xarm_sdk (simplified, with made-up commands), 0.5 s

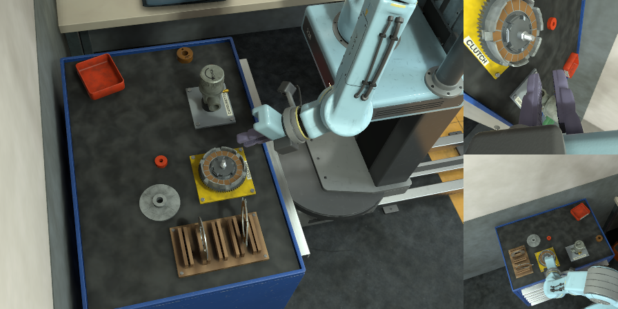R 440 297 103, 77 -21 -61, 63 4 78, 13. Camera 653 800 935, -18 -49 -85, -97 23 7
arm.set_servo_cartesian([439.8, 296.8, 102.9, 127.9, 9.2, 81.9])
arm.set_gripper_position(153)

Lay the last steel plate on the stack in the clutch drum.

arm.set_servo_cartesian([480.1, 348.2, 121.0, 149.3, 9.9, 85.4])
arm.set_gripper_position(147)
